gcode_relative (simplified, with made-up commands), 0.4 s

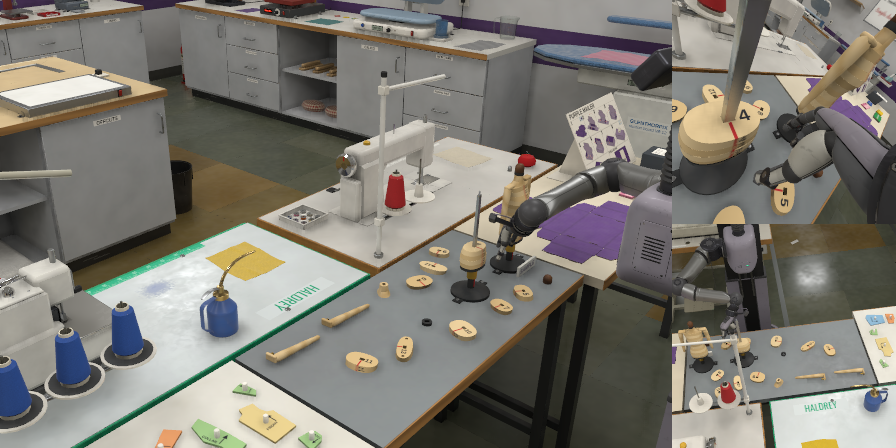R 485 -106 891, 28 16 -95, 49 -87 0, 47, tips 13 -1 104, 12 79 105, 5 37 62, -8 34 55. Base. Camera -324 1479 1795, 60 -67 -43, -75 -66 0

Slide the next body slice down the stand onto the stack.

G91 G1 X-17.3 Y-9.1 Z-21.6 A0.5 B-1.0 C-15.7 S46.3
